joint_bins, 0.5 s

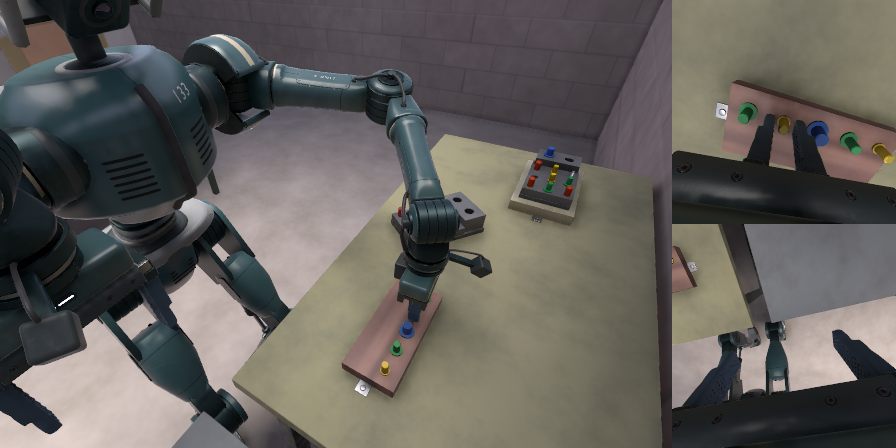R joints 125 63 -101 125 -66 97 -118, 339 -242 275, 0 0 -100, 0 -100 0, 110. L joints 85 28 -102 82 -92 76 -121, 515 136 41, -1 1 -100, 7 -100 -1, 23. Torso joints 355. Base. Camera 625 -264 582, -44 63 -64, 84 54 -5

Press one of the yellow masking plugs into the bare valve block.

128 128 128 128 128 128 128 255 127 128 128 128 128 127 128 0 128 128 128 128
